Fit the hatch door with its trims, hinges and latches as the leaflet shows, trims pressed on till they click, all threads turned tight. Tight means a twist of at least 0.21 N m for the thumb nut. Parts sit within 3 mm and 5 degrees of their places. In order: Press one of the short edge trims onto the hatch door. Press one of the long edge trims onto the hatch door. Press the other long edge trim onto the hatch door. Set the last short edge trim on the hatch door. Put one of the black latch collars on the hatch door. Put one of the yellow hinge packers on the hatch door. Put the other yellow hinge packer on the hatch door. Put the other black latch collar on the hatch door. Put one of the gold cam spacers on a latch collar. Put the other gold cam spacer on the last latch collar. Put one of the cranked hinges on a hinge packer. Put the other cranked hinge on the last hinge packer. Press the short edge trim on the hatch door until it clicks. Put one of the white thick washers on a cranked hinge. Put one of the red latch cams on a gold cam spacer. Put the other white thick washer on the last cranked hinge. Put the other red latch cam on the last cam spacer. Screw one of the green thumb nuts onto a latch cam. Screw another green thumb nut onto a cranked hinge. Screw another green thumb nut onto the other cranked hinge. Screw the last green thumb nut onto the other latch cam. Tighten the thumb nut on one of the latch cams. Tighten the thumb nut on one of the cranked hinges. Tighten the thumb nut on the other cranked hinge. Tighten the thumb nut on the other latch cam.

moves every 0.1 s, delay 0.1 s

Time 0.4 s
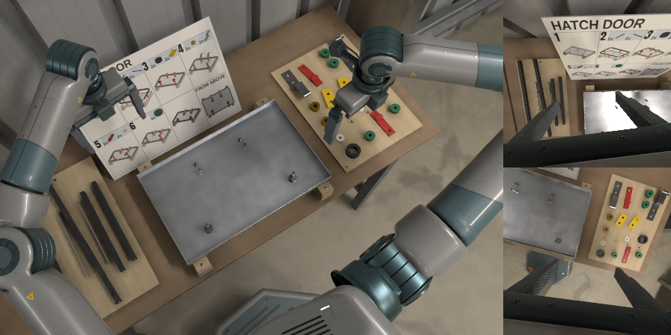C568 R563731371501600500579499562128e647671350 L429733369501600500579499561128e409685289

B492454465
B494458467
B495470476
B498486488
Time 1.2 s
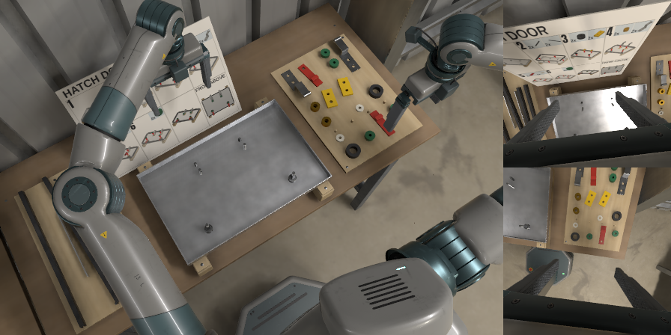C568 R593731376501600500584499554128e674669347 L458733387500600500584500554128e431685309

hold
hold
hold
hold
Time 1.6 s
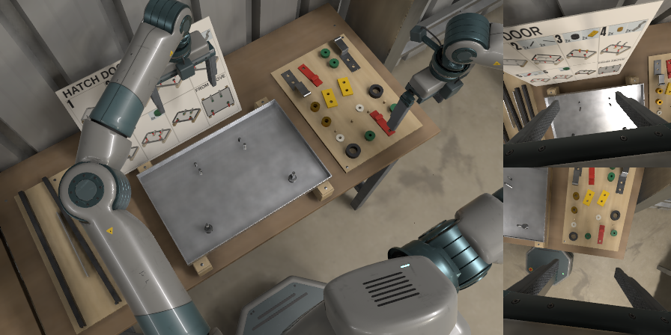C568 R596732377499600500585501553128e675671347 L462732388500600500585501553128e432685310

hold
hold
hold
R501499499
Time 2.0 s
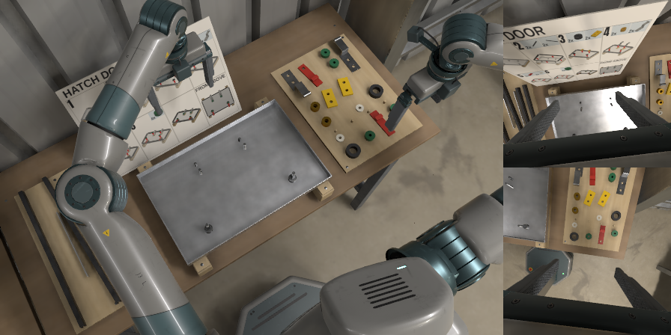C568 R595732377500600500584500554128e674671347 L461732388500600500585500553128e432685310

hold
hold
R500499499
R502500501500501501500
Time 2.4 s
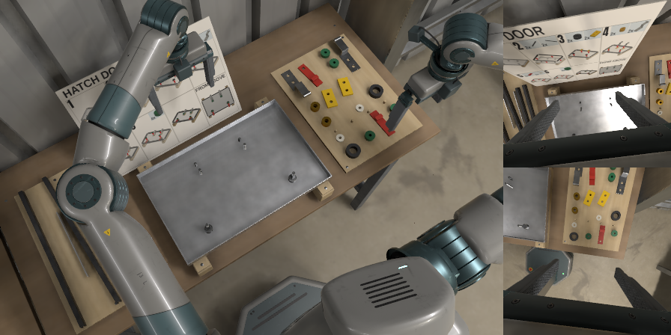C568 R595732377500600500584500554128e674671347 L461732388500600500585500553128e432685310

R504500503500502501500e503504499
R505501504500503502500e504506498
R506501505500503502500e505506497
R507502506500503503500e506510497
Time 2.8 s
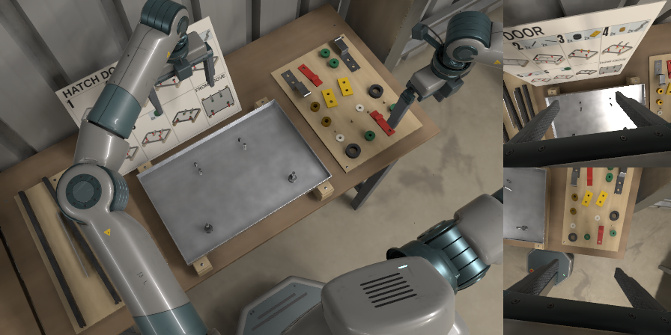C568 R596732378498600500586502551128e675673347 L461732388500600500585500553128e432685310

R508502507500504503500e507512497
R509504508500504503500e506514498
R509505509500504503500e507516498
R509506510499504503500e506516499
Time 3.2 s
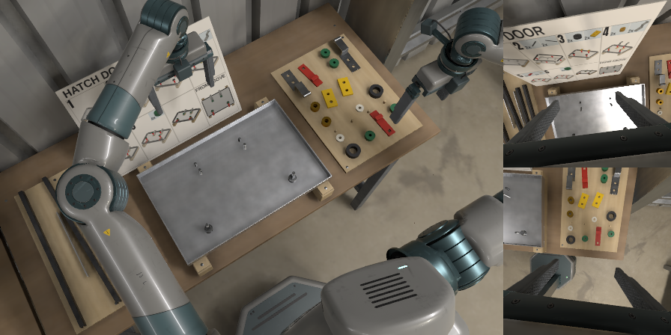C568 R599734382494600499588506547128e679679345 L461732388500600500585500553128e432685310

R508507510499504504500e506518499
R508508511499505504500e506521500
R508509512499505504500e505522501
R507511512499504504500e503523503
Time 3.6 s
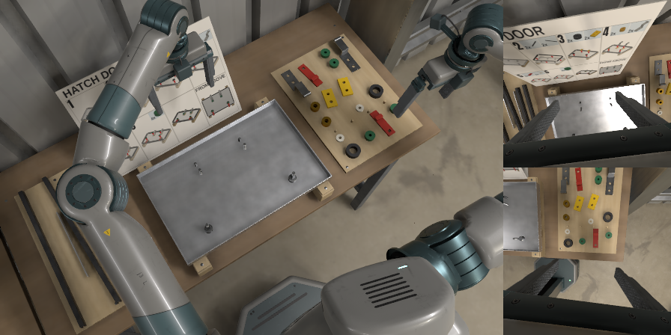C568 R602737386488599498590511542128e682687345 L461732388500600500585500553128e432685310

R505513513498503504500e503524504
R503514513498503504500e501528507
R501515514498502504500e499529509
R499515514498502504500e497532512
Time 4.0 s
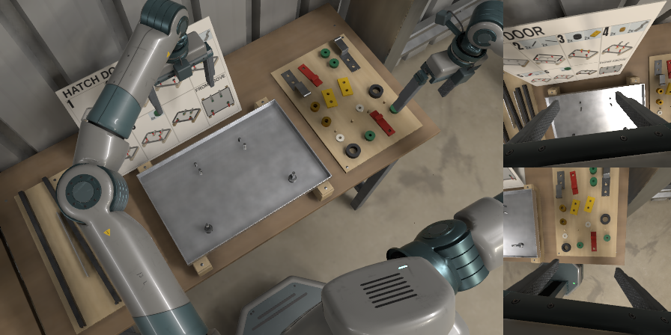C568 R603741391484599496591517539128e682693345 L461732388500600500585500553128e432685310

R496516515498501504500e495532514
R494515515498501503500e491531516
R491516515498500502500e488529518
R488515516499499502500e487527521
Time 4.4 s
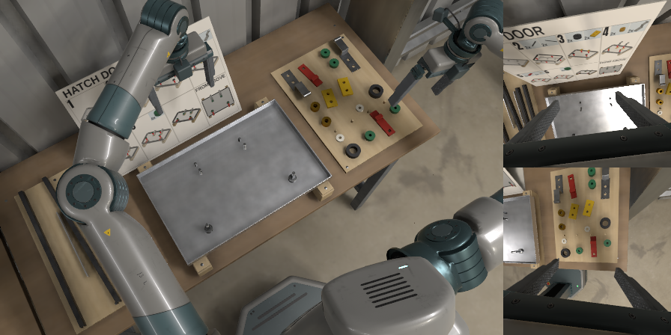C568 R602747397479598494590522537128e681702349 L461732388500600500585500553128e432685310

R486514516499498501500e484524521 Le503499502
R485513516499498501500e482521523
R483511516499497500500e481517524
R480509517500497499500e477514526
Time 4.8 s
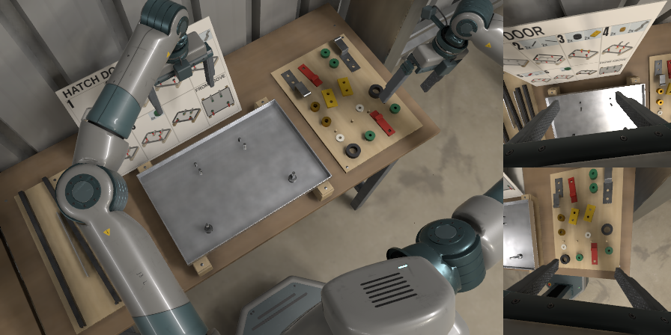C568 R597753403477597491589525538128e675711357 L461732388500600500585500553128e432684310

R480507517500496498500e477510525
R480505516501496498500e478506523
R481503516501496498500e478502522
R481501515502496497500e478499521
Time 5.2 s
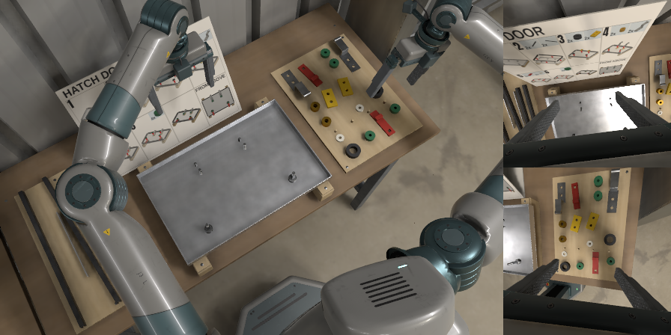C568 R590755410480597490588523543128e667714365 L461733388500600500585500553128e432684310

R482499515502497496500e477497521
R483498515502497496500e477495520
R484496515502497495500e476493520
R486494515503497495500e478490518
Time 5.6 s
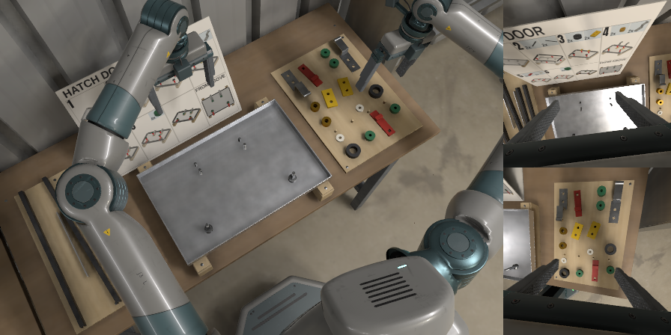C568 R584755415485598491587518546128e660712372 L461732388500600500585500553128e432684310

R487493514504497495500e478489517
R488492513504497495500e481489515
R490491512504497495500e481488513 Le502500501
R491490511503498495500e482487512 Le503501502
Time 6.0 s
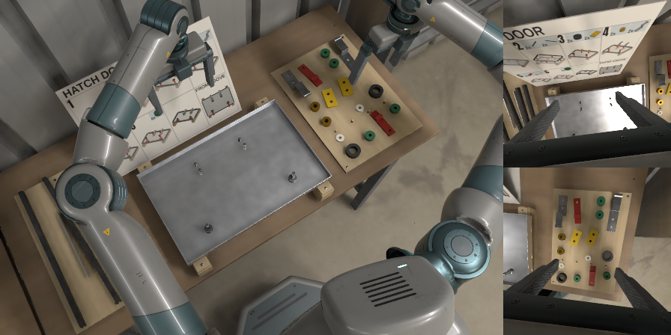C568 R580753420491599494586511550128e655709376 L461732388500600500585500553128e432684310

R493490510503498496500e484489510
R494490509503499496500e486488508
R495491508503499496500e486489508
R496491506503499497500e489491506
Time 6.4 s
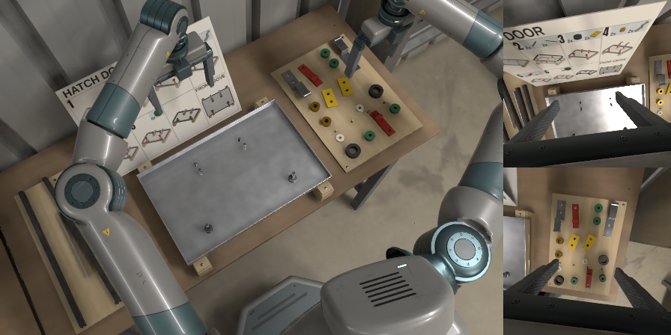C568 R578751424496600497585505552128e650704379 L461733388500600500585500553128e432684310

R497492505502499497500e489492506
R498494504502499498500e492493504
R498495503
R499496501501500499500
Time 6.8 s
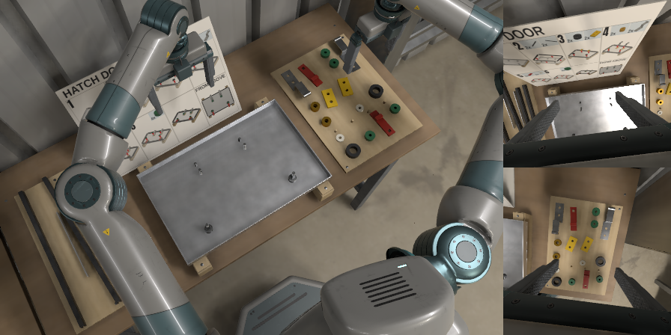C568 R577748426499600499585501553128e647701381 L461732388500600500585500553128e432684310

hold
hold
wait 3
R499498497
R499497497
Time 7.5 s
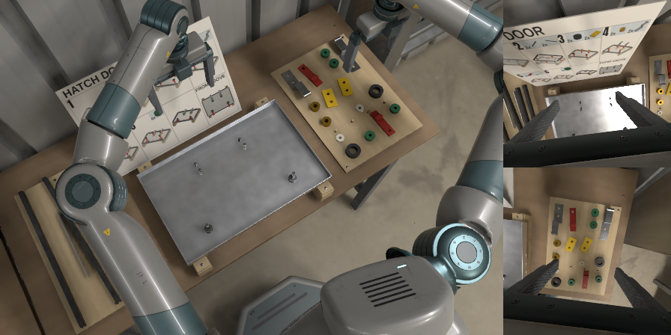C568 R577748427500600500585500553128e646700381 L461732388500600500585500553128e432684310

R499497497
hold
hold
L490501486500500500494e488497490
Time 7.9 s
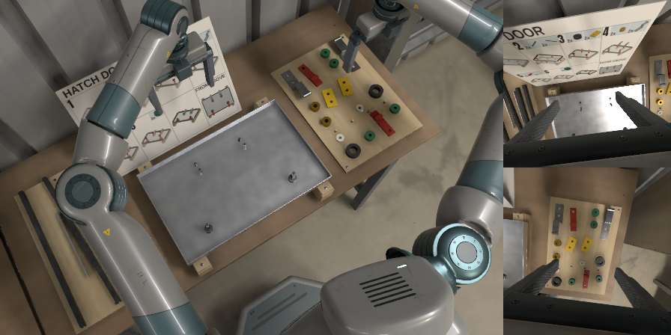C568 R577747426500600500585500553128e646700381 L461732388500600500585500553128e432684310

L480505473500500500469e473497478
L467512458e456504464
L460520448500500499475e449512457
L455527443
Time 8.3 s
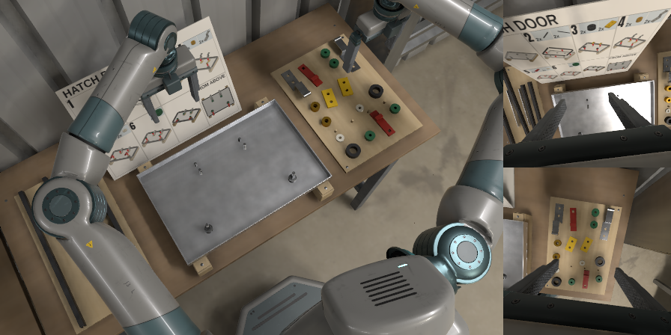C568 R577747426500600500585500553128e646700381 L454735379500600500585500553082e424683303

L455531441500500500475
L455533441
L456534441499500500482
L456536442
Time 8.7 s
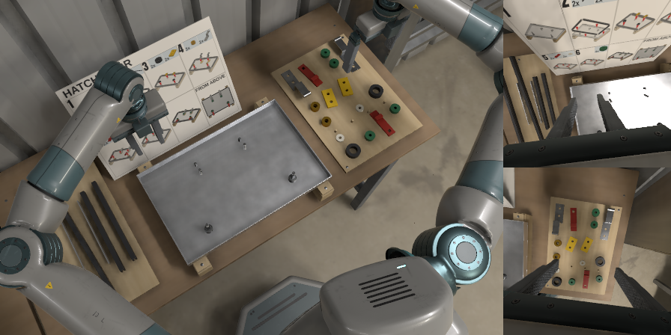C568 R577747426500600500585500553128e646700381 L436748357499600501585500553028e401692279

L457538443
L458541444e472525442
L459542447e476524441
L463543451500500500500e481522445
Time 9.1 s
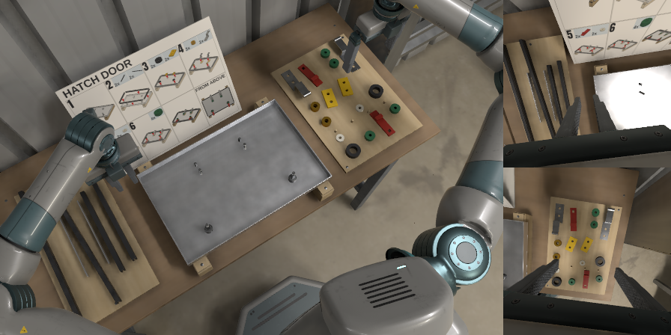C568 R577747426500600500585500553128e646700381 L421762338500600500585500553028e390701258

L468543458
L476540469
L484534479
L492522489
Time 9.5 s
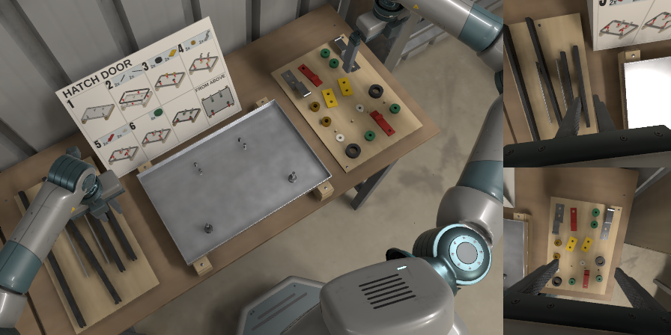C568 R577747426500600500585500553128e646700381 L411776326500600500585500553028e386708244

hold
L500502498
hold
hold
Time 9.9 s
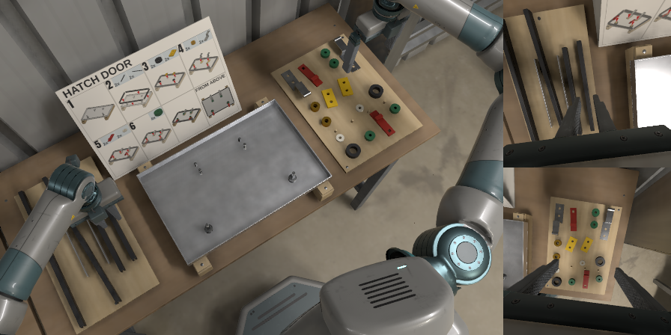C568 R577747426500600500585500553128e646700381 L411779325500600500585500553028e386709243

hold
hold
L500499499
L500498498
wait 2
L500499499
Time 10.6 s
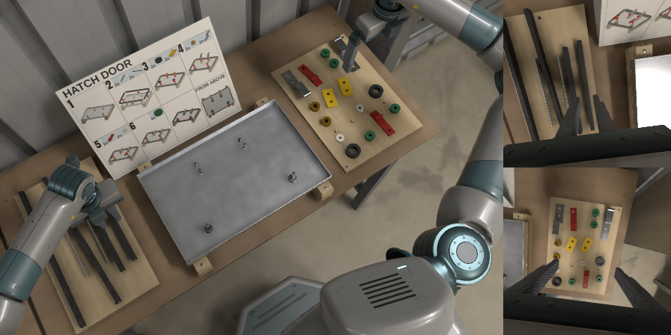C568 R577747426500600500585500553128e646700381 L410779325500600500585500553028e386709243

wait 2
L496508505
L493517511
L494524511
L496526506
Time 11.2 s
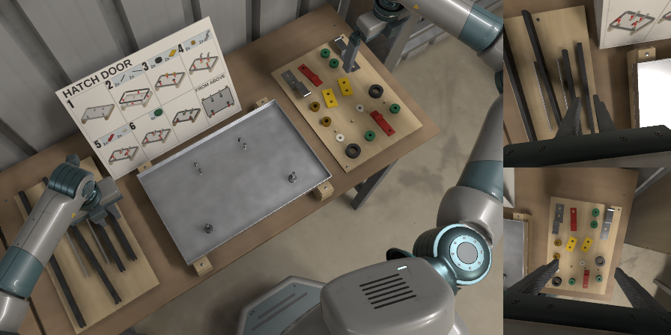C568 R577747426500600500585500553128e646700381 L409784327500600500585500553028e386711245

L499522502
L500516499
L500509498
hold
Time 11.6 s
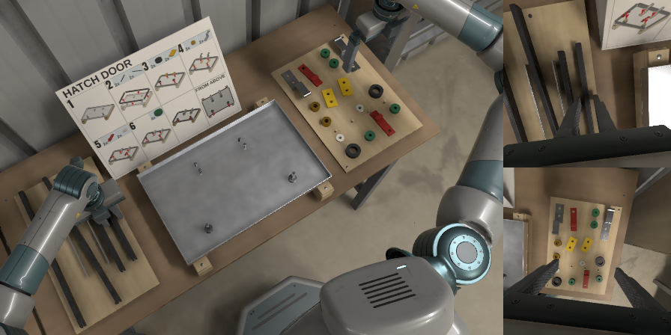C568 R577747426500600500585500553128e646700381 L408790328500600500585500553028e387715246

L500501499
L501499499501500500472
L501499499
hold
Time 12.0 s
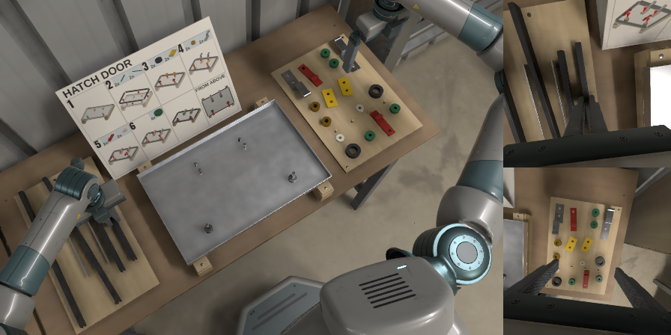C568 R577747426500600500585500553128e646700381 L408790328500600500585500553011e387715246

hold
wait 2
L500484499500500500500
L502467500
L513451505
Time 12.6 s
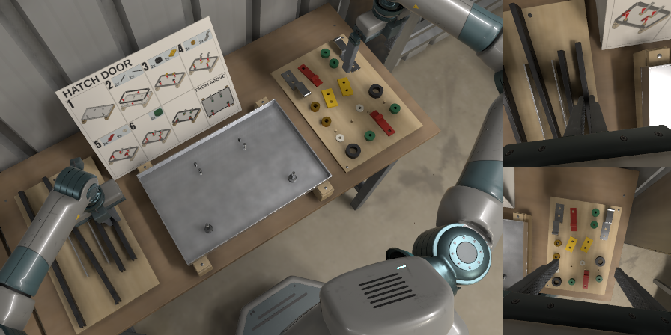C568 R577747426500600500585500553128e646700381 L409788328500600501585500553011e387714245

Re497499501 L527445511e504473522
L544449519e509475536
Re498502501 L556457524e513477545
L564468527e518482553
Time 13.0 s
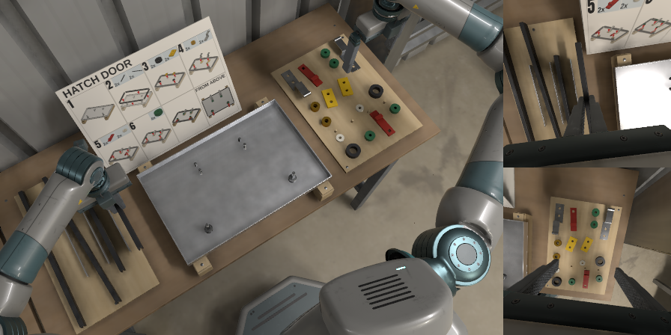C568 R577747426500600500585500553128e646699381 L421769334500600501585500553011e389704255

L568476528e522485556
L570482529e525489557
L571486529e530490559
L571489530e533492558
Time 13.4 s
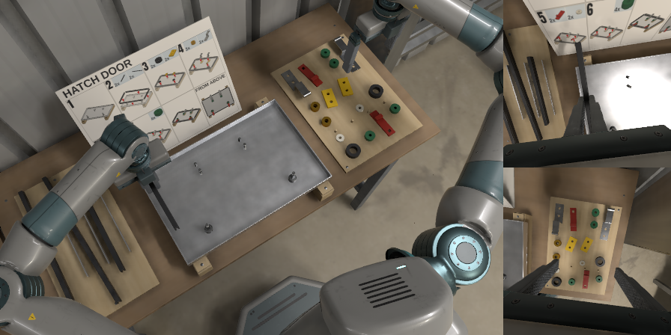C568 R577747427500600500585500553128e646700381 L442762343499600500585500553011e395700269

L571493530e537495558
L571495530e541497557
L571497530e545496555
L571499530
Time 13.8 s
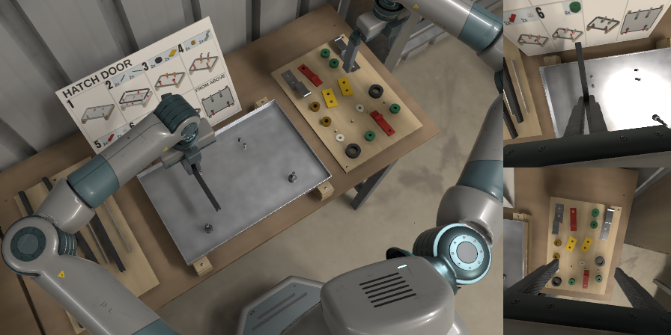C568 R577748426500600500585500553128e646700381 L470760355499600500585501553011e411697294

L571500530
L571502530
L570505530
L570507530
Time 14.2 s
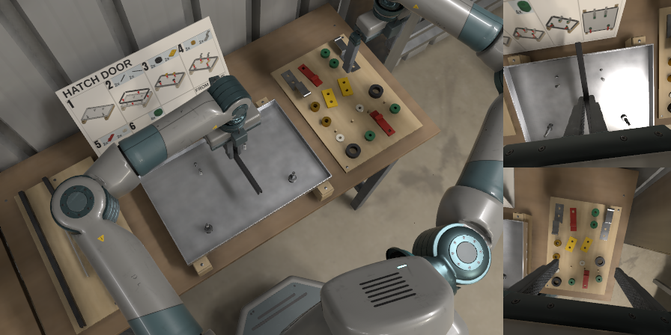C568 R577748427500600500585500553128e646700381 L492761365500600500585501553011e425696307

L570509529
L569512529
L567514528
L560517525
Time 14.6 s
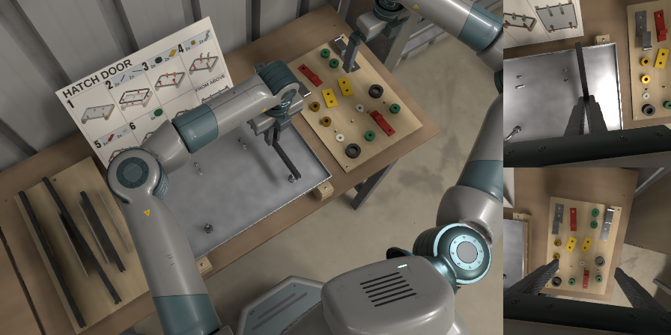C568 R577748426500600500585500553128e646700381 L520765377500600499585501553011e453699324

L550519521
L536520515
L523520510
L511514504
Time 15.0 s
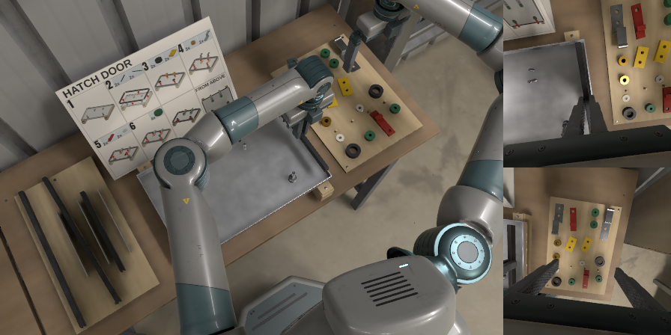C568 R577748426500600500585500553128e646700381 L534772383500600500585500553011e468703329

hold
hold
R500499498
hold
L500499499
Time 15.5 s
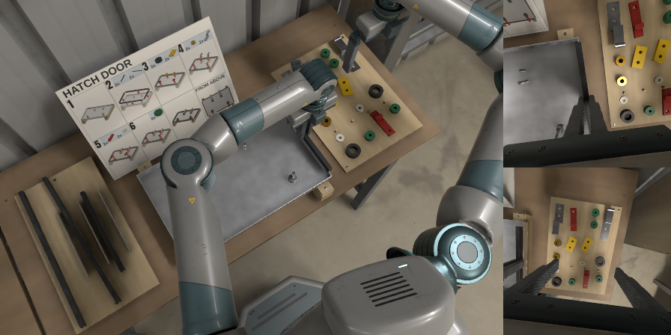C568 R577748426500600500585500553128e646700381 L535774384500600501585500553011e469705329

L499500500
L499501500
L499503500
L500505499
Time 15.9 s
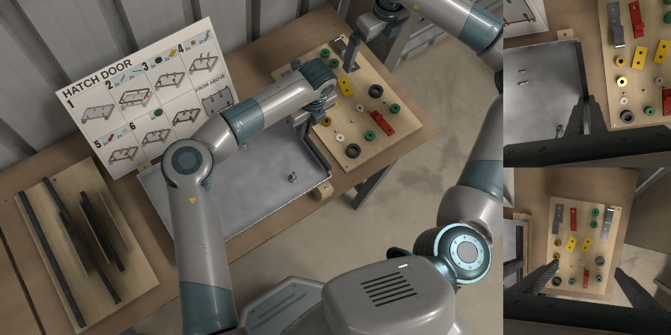C568 R577748426500600500585500553128e646700381 L535775384500600500585500553011e470705329

L500507498
L500507498
L499508498
L500508499
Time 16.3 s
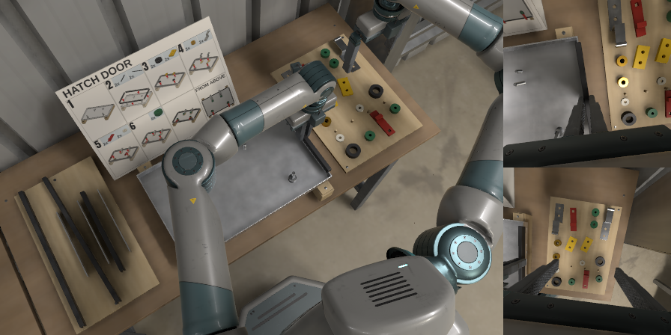C568 R577748426500600500585500553128e646700381 L535777384500600500585500553011e470706329

L500509499
L500509499
L500511499
L500515499
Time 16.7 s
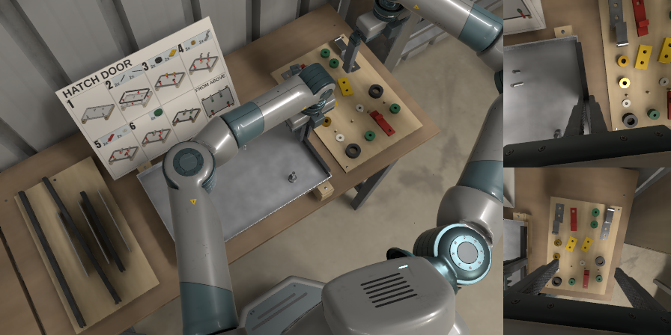C568 R577747426500600500585500553128e646700381 L535779384500600501585500553011e470708329

hold
hold
hold
L500509498
L500504498
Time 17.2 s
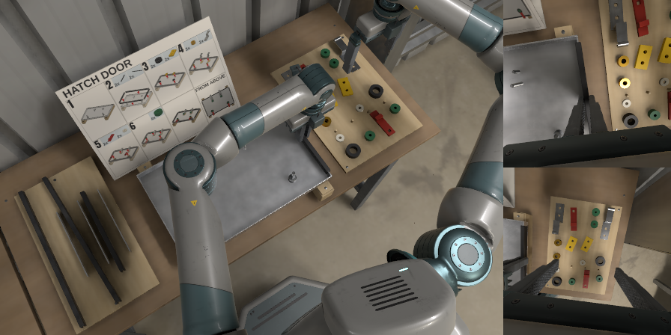C568 R577747426500600500585500553128e646700381 L535779384500600501585500553011e470708329

L500500498
L500498498
L501497498
hold
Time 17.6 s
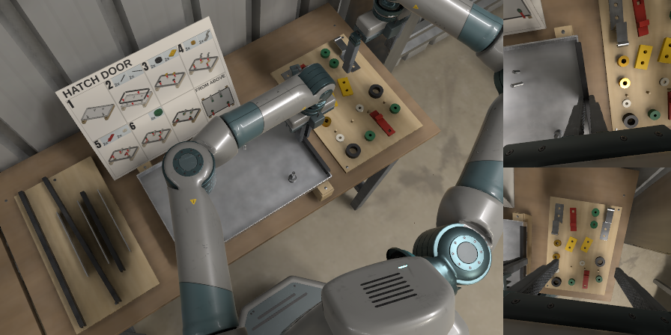C568 R577748427500600500585500553128e646700381 L535779384500600501585500553011e470708329

hold
hold
L501497498500500500515
hold
hold
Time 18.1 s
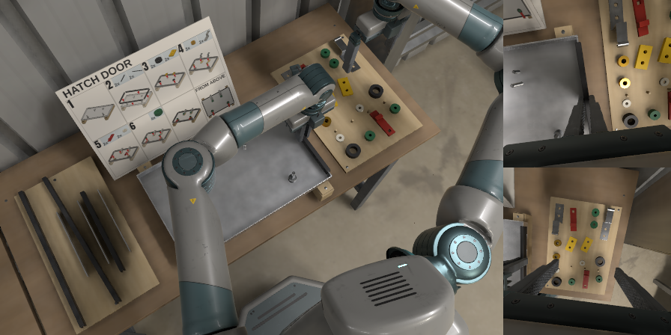C568 R577748426500600500585500553128e646700381 L535779384500600501585500553019e470707329

L499499499
hold
hold
hold
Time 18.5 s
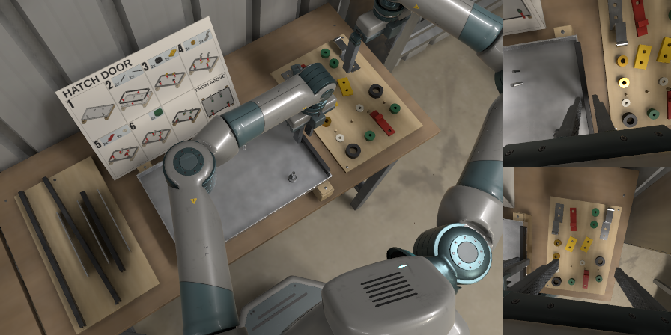C568 R577748426500600500585500553128e646700381 L535779384500600501585500553026e470707329

hold
hold
hold
L499499498
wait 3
L498483498
L494468495
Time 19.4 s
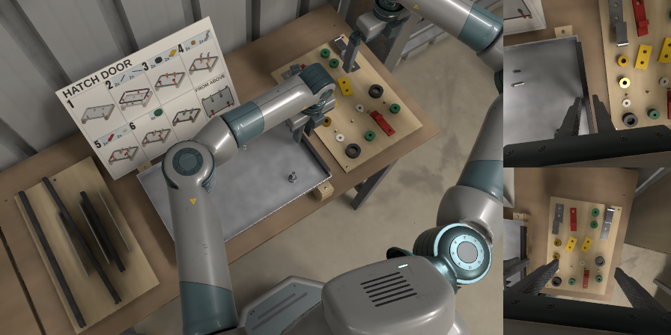C568 R577748426500600500585500553128e646700381 L535779384500600501585500553026e470707329

L477461484
L458467470
L441475461
L434482456
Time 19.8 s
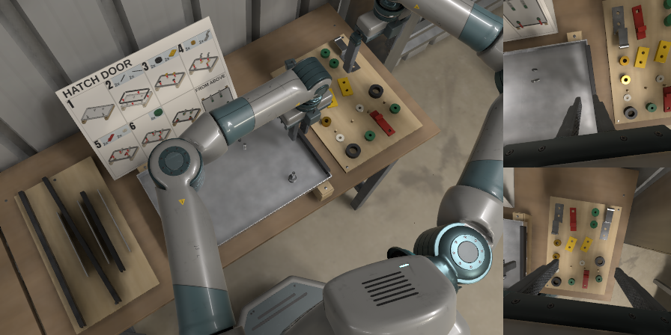C568 R577748426500600500585500553128e646700381 L529768380499600501585500553026e461701327

L433487455
L433491454
L433493454
L432495454
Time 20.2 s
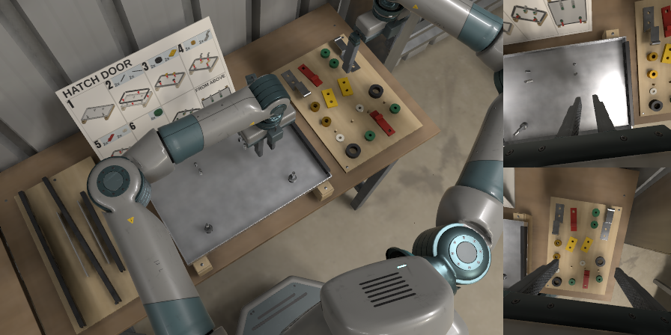C568 R577748426500600500585500553128e646700381 L506763365500600502585499553026e436698315

L432496453e440499449
L432497453e443501445
L432498453e447502442
L432499454e451502438
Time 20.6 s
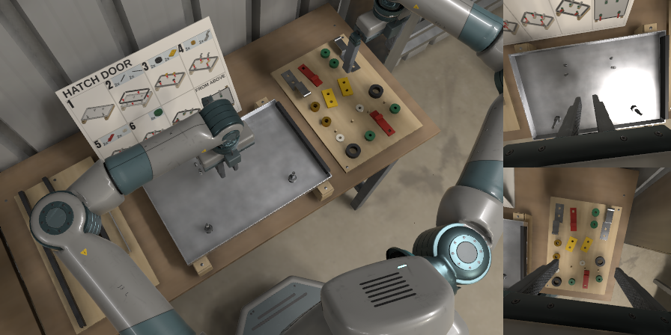C568 R577748426500600500585500553128e646700381 L480761348500600502585499553026e410697293

L432500454
L432500454
L433500454499500500500
L433501454
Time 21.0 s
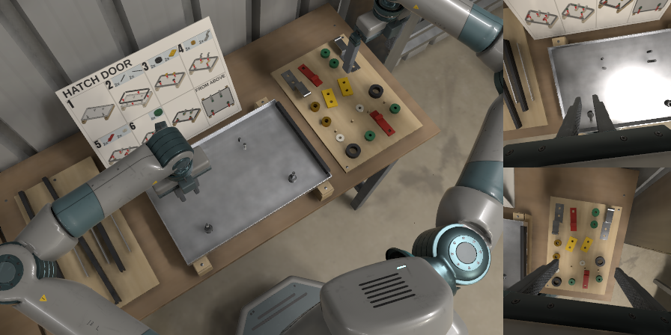C568 R577748426500600500585500553128e646700381 L459761335500600501585499553026e398698275

L433502454e474507427
L433503455e479507427
L433504455e484507427
L433505455e489507428
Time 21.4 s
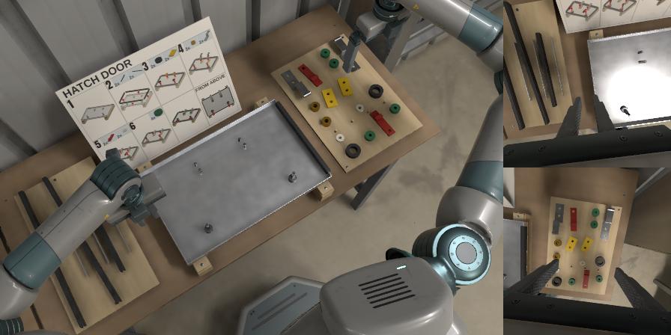C568 R577747426500600500585500553128e646700381 L433762318501600501585499553026e386702242

L433506455
L433507455
L434509455
L435511456
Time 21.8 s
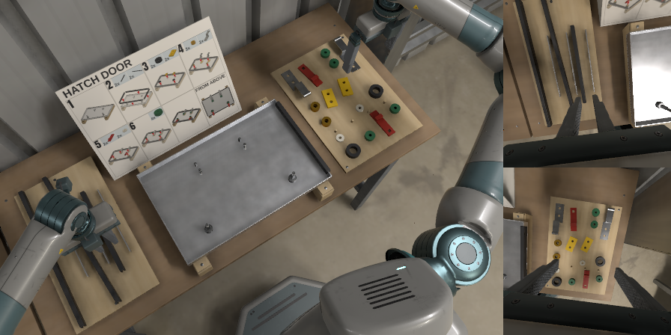C568 R577748426500600500585500553128e646700381 L409765303501600501585499553026e385705218

L439513459
L445516463e506506462
L457519471e505505473
L469520478e504504483
